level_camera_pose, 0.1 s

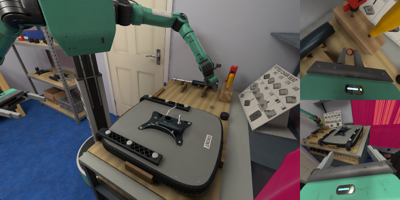R -486 294 456, 96 26 -7, -8 1 -100, 110. L 480 442 912, 52 85 9, 17 0 -99, 25. Base. Camera 523, -1 51 86, 100 1 0
R379574364596526493492501400110 L620611478552585509517500401025 B500500500

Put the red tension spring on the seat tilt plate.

L612607468552585509517500401000
